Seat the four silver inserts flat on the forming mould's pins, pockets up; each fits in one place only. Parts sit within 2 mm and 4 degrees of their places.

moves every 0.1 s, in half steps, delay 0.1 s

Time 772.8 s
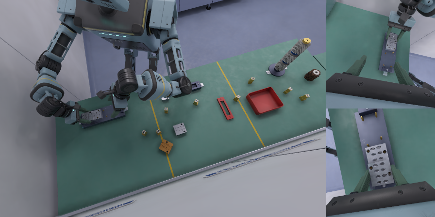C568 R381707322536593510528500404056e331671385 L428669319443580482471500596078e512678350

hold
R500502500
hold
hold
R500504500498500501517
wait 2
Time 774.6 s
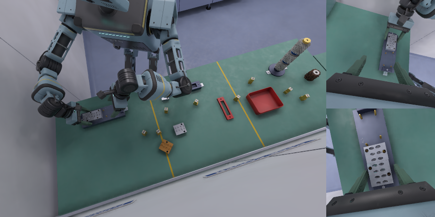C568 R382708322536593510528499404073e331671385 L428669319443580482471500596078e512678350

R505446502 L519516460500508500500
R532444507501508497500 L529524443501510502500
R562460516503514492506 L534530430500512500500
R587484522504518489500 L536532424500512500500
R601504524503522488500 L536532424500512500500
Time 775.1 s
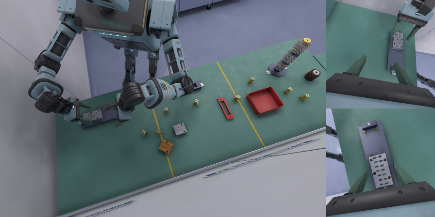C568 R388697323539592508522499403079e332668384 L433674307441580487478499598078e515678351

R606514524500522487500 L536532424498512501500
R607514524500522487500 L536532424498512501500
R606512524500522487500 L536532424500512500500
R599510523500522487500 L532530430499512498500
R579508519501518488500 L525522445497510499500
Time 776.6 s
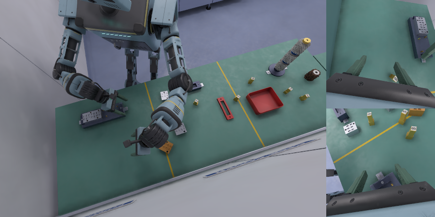C568 R437702334555584497494500400079e351681381 L456687279441581495492500600078e515669351

B469527558
L500500500 B470526556
B475522548
B482516535
B491509518
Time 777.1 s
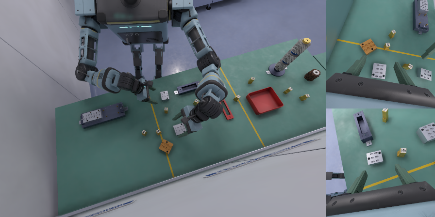C568 R479702350554584508515500401079e385681378 L510687301442580483472500596078e552669382

hold
hold
hold
hold
hold
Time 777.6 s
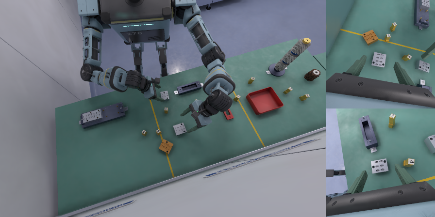C568 R485702353554584510518500402079e390680378 L516687304443580481469500595078e557669387

hold
hold
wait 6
R498500501
hold
hold
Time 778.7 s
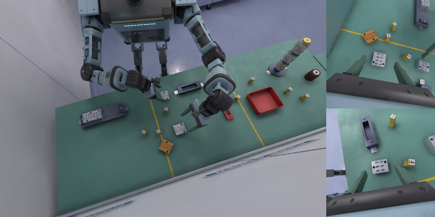C568 R485702353554584510518500402079e390681378 L517687305443580481469500595078e557669387

hold
R509518505500502500500
R516534510500504500500
R518542511500504500500
R516542506
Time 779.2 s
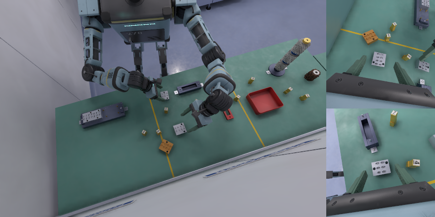C568 R487707355554584509516500401079e390683379 L517687305443580481469500595078e557669387

R512536503
R509526500
R504514500
hold
R500500500
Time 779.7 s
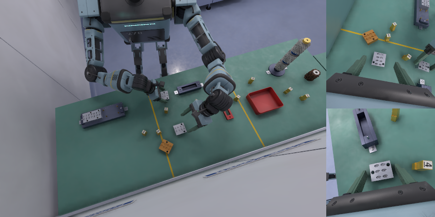C568 R490714355554584508516500401079e392686381 L517687305443580481469500595078e557669387

hold
R500500500500500500460
R500500500500500500460
R500500500500500500460
R500500500500500500460
R500500500500500500490
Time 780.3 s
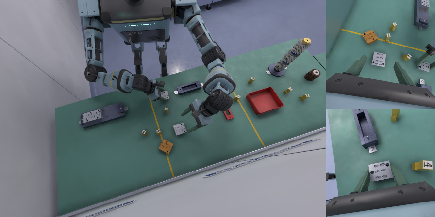C568 R490714355554584508516500401056e392686381 L517687305443580481469500595078e557669387

R500500500500500500490
R500500500500500500490
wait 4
R500472500 L496520500
R497444499500504500500 L489544501
R483432492500520500500 L485562500
R467438486502538499500 L482568499
R458454480501550497500 L482558499
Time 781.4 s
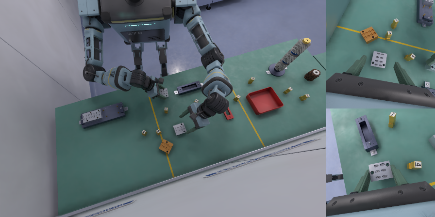C568 R488704355554584504509500400055e391682379 L515695304443580481469500595078e556673388

R452470478502556499500 L488542499
R450482477502558499500 L496520500
R450484477500558500500
R448486478500558500500
R448488478500558500500
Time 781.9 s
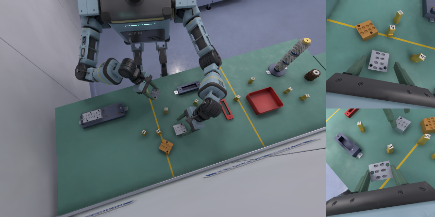C568 R475696348549584477457500410055e380681380 L512705304443580481469500595078e554677389

R446492478502558499500
R446492478502560499500
R446492478500560500500
R445494481500558500500e492490497
R445496481500558500500e482466490
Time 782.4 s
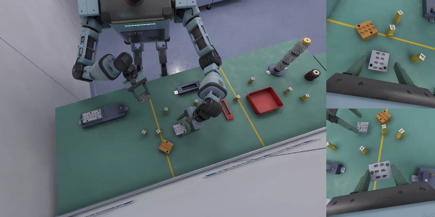C568 R460693342529584454415500447055e377681381 L512705304443580481469500595078e555677389

R443496482500558500500e477444484 L500500500
R443496482502558499500e479436483
R442500485502560499500e484436485 L500502500
R442498485502560499500e487434486
R443500486502558499500e491436489
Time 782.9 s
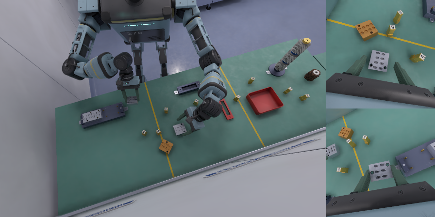C568 R444692337499584445400500501055e371668377 L512705304443580481469500595078e554677389

R443500486502558499500e494438492
R443500486500558500500e501440493
R444504488501560502500e498442495
R443506491502560499500e505444496
R445506490500558500500e504448498
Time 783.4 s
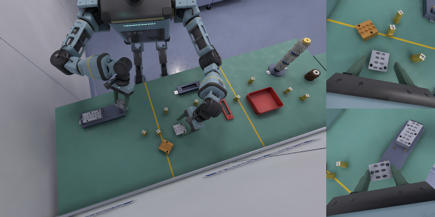C568 R428693334470584454416500554055e370651375 L512705304443580481469500595078e554677389

R445506490500558500500e506450499
R448510491500558500500e511450499
R450510492500556500500e507456501
R460506494500544500500e505468502
R472504495500532500500e506476499
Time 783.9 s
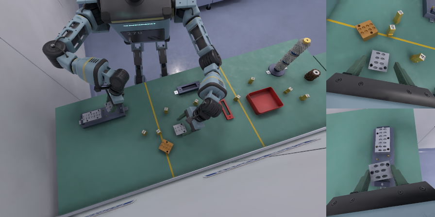C568 R414695331451584477458500591055e371637375 L512705304443580481469500595078e555678389

R486500498500518500500e504484500
Re502498499
hold
hold
hold
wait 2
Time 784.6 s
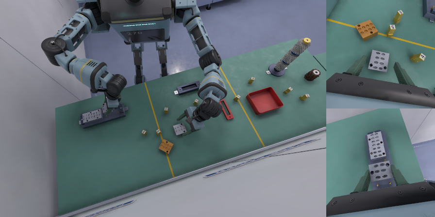C568 R410696331448584485472500596055e372634375 L512705304443580481469500595078e554677389

L497500499
hold
hold
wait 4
R489502494 L502504499
R475506489 L502508499
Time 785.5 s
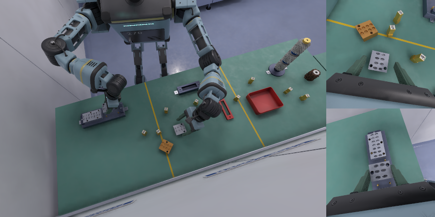C568 R410696331448584485472500596055e372634375 L512705304443580481469500595078e554677389

R470510487 L500512500
R474510487 L499512498
R486512493 L499512498
R496516500 L497510499
R501518502 L497510499
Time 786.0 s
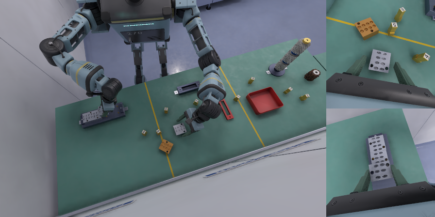C568 R404699328448584485472499596055e369636376 L512708304443580481469500595078e554678389

R500516500 L497508499
R499516498500502500500 L497508499
R498516501 L497508499
R500516500 L497508499
R500516500 L497508499
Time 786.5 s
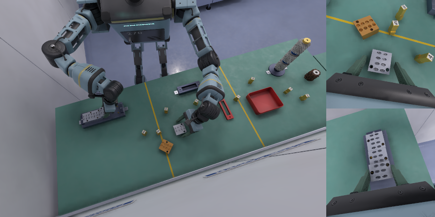C568 R403704328447584486473499596055e369638376 L511711303443580481469500595078e553679389

R500514500 L498508501
R500512500 L498506501
R500508500 L500504500
hold
hold
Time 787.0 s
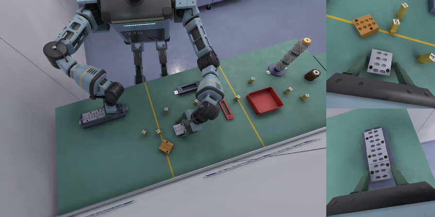C568 R403707328447584486473499596055e370640375 L511712303443580481469500595078e552679389

hold
R500500500500500500500
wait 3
R500500500500500500517 L500500500499500498460
L500500500499500498460
L500500500502500499460
L500500500503500501460
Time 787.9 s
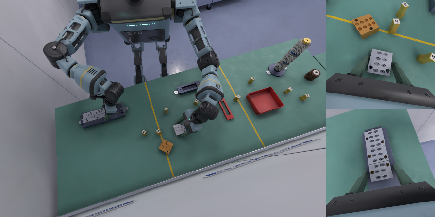C568 R403707328447584486473499596072e370640375 L511712303444580481469501595060e552679389

L500500500500500500490
L500500500500500500490
L500500500500500500490
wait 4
R500476500499500498500 L500472500
R496452500 L496446500
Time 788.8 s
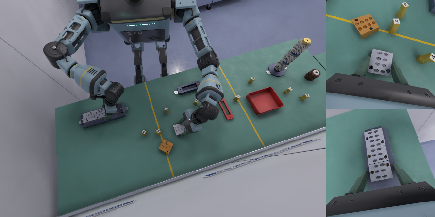C568 R403707328447584486473499596072e370640375 L511712303444580481469500595056e552679389

R474440501 L475428507
R449444499 L451428518
R424460497500498500500 L428440524
R407478498 L410458530500502500500
R401488499 L405472532
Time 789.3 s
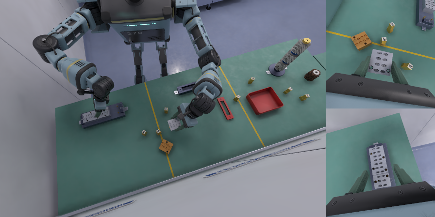C568 R393693328448584485472500596072e360634380 L501696307444581481469500595056e552675388

R401488499e438490542 L404474535
R403488498 L404480535501502502500
R402486496500498500500 L403482533e454510490
R400488497 L401484534500502500500
R407488498 L402486536
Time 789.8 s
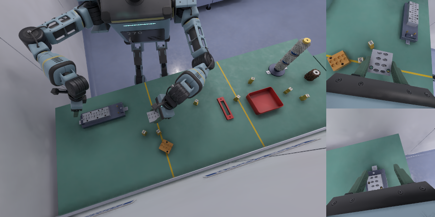C568 R365690327448584485471500596072e342632392 L474689316443580482470500595056e543677385

R427490498 L402488536
R449492499 L403490533
R475496498 L403496533500502500500
R493498499498500501500 L402500536
L404504535
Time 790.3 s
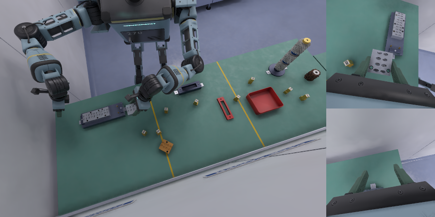C568 R348687327448584485471500596072e334633399 L446687325444581483471500596056e528677382

R501500502 L411506532498502501500e437504502
L427506527
L449506519
L476502509
hold
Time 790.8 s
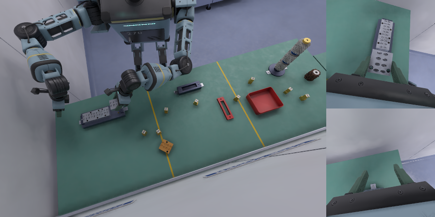C568 R348687327448584484471500596072e334633400 L424689333443581483472500596056e513677382

hold
hold
hold
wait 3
L488518497
L476536496500498500500
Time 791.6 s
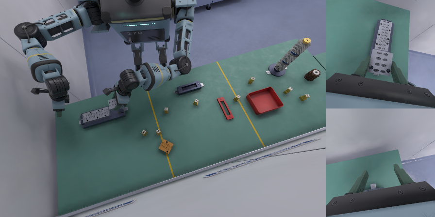C568 R348687327448584484471500596072e334633400 L423689333443580483472500596056e513677382

L472538495
L474534496500498500500
L486528498
L495522498
L500518500
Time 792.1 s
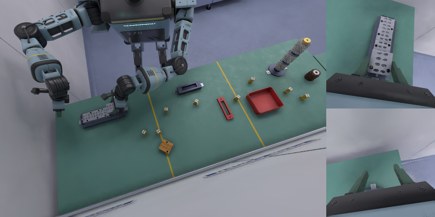C568 R348687327448584484471500596072e334633400 L417699332443581482471500596056e508679384

L501516502
L500516500
L498516501
L498516501
L500514500
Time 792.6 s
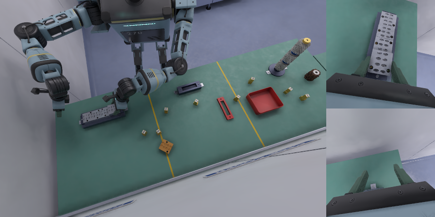C568 R348687327448584484471500596072e334633400 L417703332443581482471500596056e508681385

L500520500
L500526500
L500526500502500499500
hold
hold
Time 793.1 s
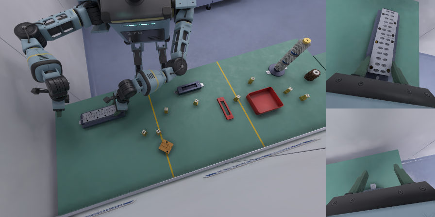C568 R348688327448584484471500596072e334633400 L417706332443580482471500596056e508683386

hold
L500498500500500500500
hold
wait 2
L500500500500500500517
hold
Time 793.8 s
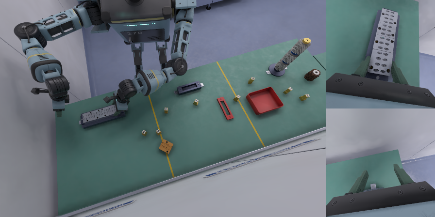C568 R348687327448584484471500596072e334633400 L417706332443580482471500596056e508683386

hold
hold
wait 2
L500478500502500499500
L503452501502500499538
L503426503
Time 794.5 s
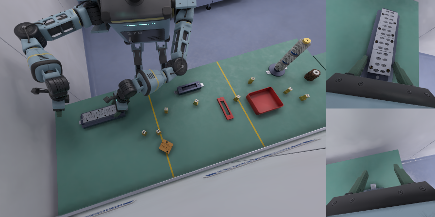C568 R348687327448584484471500596072e334633400 L417705332443580483471500596073e508682385

L508414507
L522418529
L540432550
L549444559
L549450559e539506500
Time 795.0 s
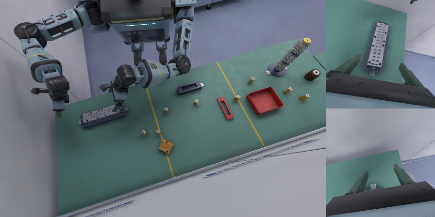C568 R348687327448584484471500596072e334633400 L422684338443580483471500596110e513675382

L539460548
L527474534
L514488516
L504496505
hold
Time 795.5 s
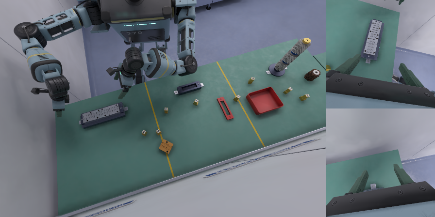C568 R348687327448584484471500596072e334633400 L431674349443580483471500596110e521676382

hold
hold
hold
hold
hold
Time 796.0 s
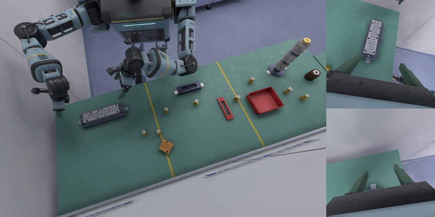C568 R348687327448584484471500596072e334633400 L431674350443580483471500596110e521676382

hold
hold
hold
hold
hold
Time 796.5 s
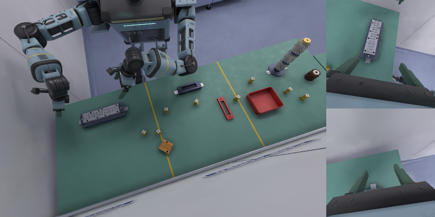C568 R348687327448584484471500596072e334633400 L431674350443580483471500596110e521676382

done
